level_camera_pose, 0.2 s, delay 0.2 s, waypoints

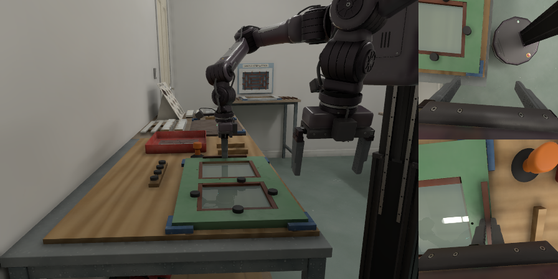R 49 285 972, 0 100 0, -2 0 100, 10. L 229 187 529, 0 98 20, 100 0 2, 110. Camera 330, 0 23 97, 100 2 0
R512571493500600500498500600010 L557547382500598520600500502110

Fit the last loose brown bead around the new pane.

R513569490501600500498500600000
